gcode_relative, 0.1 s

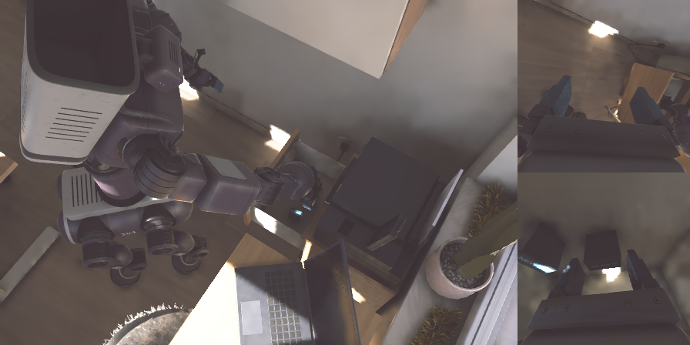R 704 -124 60, 20 -20 -96, 70 71 0, 68. L 395 358 248, 51 -7 -86, 68 -58 45, 94. Camera 356 -801 1825, 8 43 -90, 98 -21 -1

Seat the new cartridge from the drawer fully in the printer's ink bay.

T1 G91 G1 X-0.8 Y-0.2 Z11.0 A0.0 B0.0 C-1.0 S67.9
